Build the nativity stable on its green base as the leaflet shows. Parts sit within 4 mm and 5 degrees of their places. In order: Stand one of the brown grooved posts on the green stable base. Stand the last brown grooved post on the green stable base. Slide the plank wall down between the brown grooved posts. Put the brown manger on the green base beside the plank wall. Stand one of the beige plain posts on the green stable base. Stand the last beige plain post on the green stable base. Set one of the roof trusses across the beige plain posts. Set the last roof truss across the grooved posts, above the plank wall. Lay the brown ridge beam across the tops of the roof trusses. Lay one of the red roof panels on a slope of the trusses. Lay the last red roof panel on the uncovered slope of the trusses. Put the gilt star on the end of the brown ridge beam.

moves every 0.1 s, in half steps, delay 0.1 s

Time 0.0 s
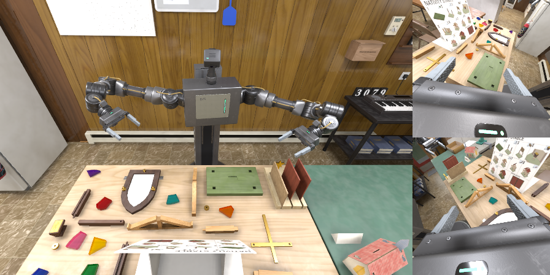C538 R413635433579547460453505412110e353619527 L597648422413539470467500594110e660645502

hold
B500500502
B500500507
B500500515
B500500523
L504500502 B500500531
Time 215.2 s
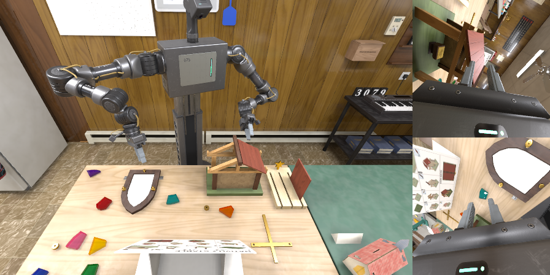C538 R429659408523591466440541569031e355578442 L564659454497528404516406471029e620636558

L555480459524538466500
L560484458524538466500
L562486457524538466500
L566488455524538466500
L566488455524538466500
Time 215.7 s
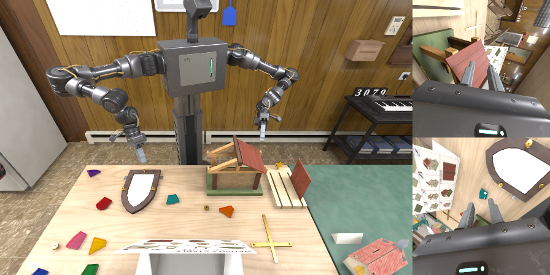C538 R429659408523591466440541569031e355578442 L578654444480549415477413455029e635607549

L566492455526538467500e508432441
L566492455526538467500
L566494455524538466500
L564498456523536464500
L563500458523536464500
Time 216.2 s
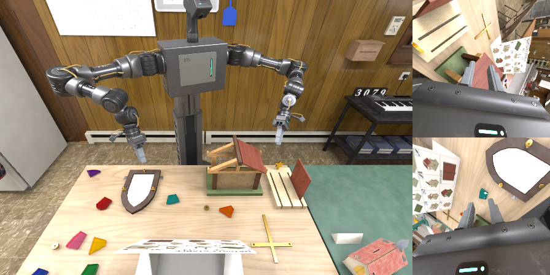C538 R429659408523591466440541569031e355578442 L594652433473571435440435454029e635593533

L565500459524538466500
L561504461524538466500
L559506463523536464500
L555508465523536464500
L555510469523536464500
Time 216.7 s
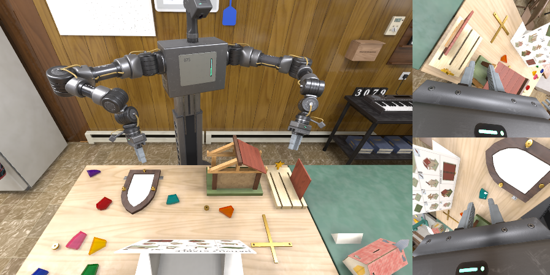C538 R429659408523591466440541569031e355578442 L609653423479588458412464468029e626582510

L552514469523536464500
L548520474521536466500
L538526477519532469500
L532532482515526474500
L520530488509518482500
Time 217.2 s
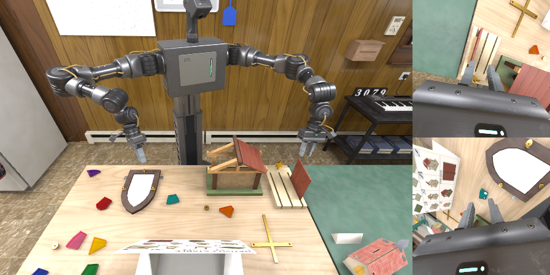C538 R429659408523591466440541569031e355578442 L620656417493597477401491490029e611576492

L512522494506510489500
L505510496
L503506500
hold
hold
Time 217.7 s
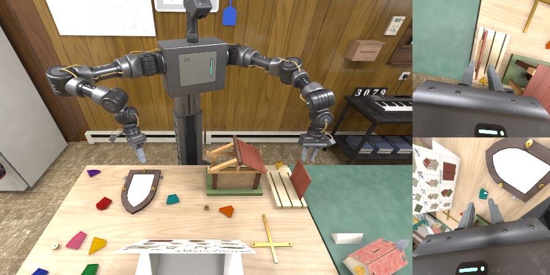C538 R429659408523591466440541569031e355578442 L623661415500598483400500498029e604579484

hold
L501522496501500498500
L502544494
L499560492
L502556491
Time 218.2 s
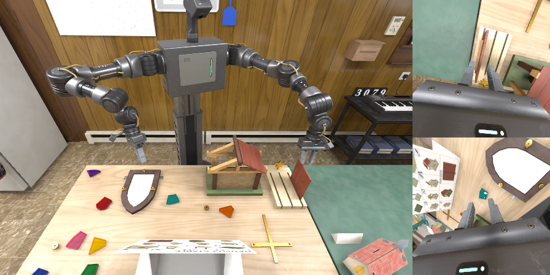C538 R429659408523591466440541569031e355578442 L623668414501599483400500498029e600584482

L499550492
L501538493498500499500
L501526496
L500518497
L501508498
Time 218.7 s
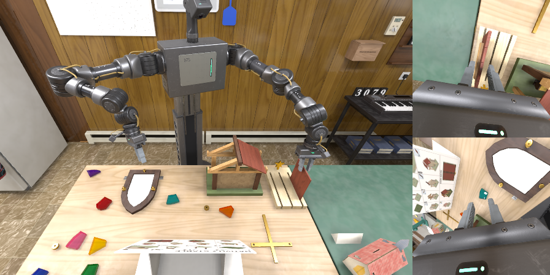C538 R429659408523591466440541569031e355578442 L623676412501598483400501498029e595591479

hold
hold
hold
L500500500500500500471
hold
hold
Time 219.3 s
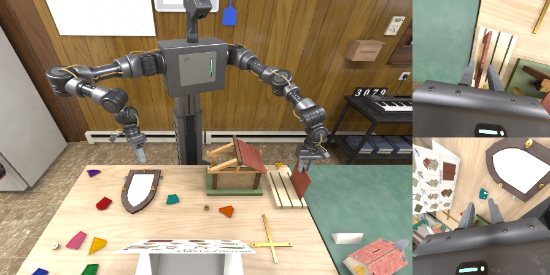C538 R429659408523591466440541569031e355578442 L623677412501598483400501498022e594592478

hold
hold
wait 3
L500482500
L500464500
L498442499
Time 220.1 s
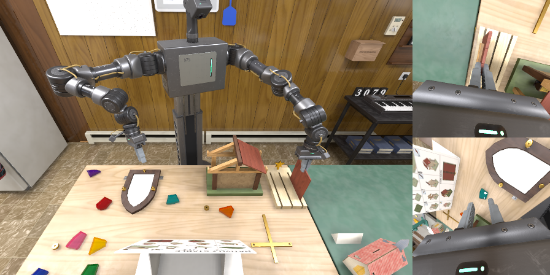C538 R429659408523591466440541569031e355578442 L623675412501598483400501498005e595589479

L496434502496498502500
L488428496488496506500
L482430494480494510500
L472436491471490515500
L466442489461488521500
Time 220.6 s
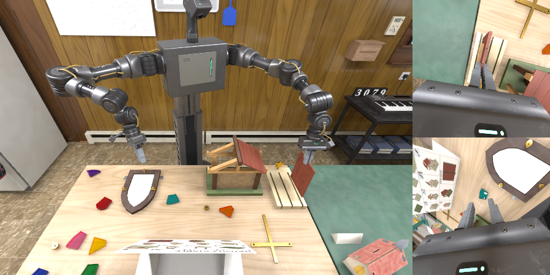C538 R429659408523591466440541569031e355578442 L620660411498596474400497495005e610579490

L459448491454486523500
L458450495452486523500
L454452500450484525500e567536606
L452454506451484528500e555540601
L449456511452486529500
